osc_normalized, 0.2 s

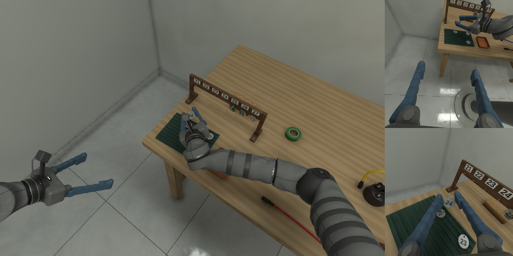R 694 65 89, 92 14 -35, 30 -86 43, 31. L 415 349 155, 59 -52 -62, -64 -77 5, 124. Camera 132 42 829, 56 1 -83, 3 -100 0

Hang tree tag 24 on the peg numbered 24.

[-0.031, -0.166, 0.056, -0.293, -0.217, 0.110, 0.53, 0.000, 0.000, 0.000, 0.000, 0.000, 0.000, -1.00]
